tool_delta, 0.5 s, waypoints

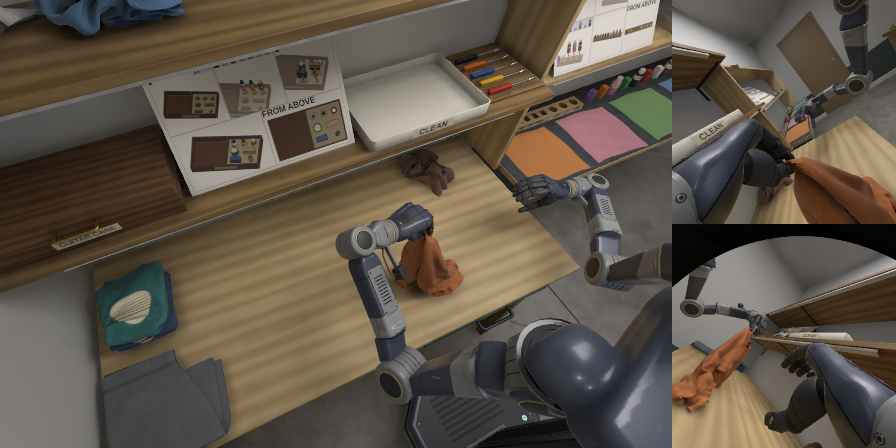R 549 883 649, -85 50 -15, -50 -87 -8, 69, tips 15 5 124, 21 89 125, 4 89 125, -12 90 122, -27 89 109. L 216 772 483, 46 84 29, -71 54 -45, 0, tips 14 -40 125, 23 -52 126, 3 -48 125, -12 -47 122, -28 -48 109. Base. Camera 1063, -1 84 55, 100 1 0

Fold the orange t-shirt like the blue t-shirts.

R500500500500500500501t500500500i500500500m500500500r500500500l500500500 L490603516492497496500t506462478i495525488m501510494r500500500l500500500 B500500500
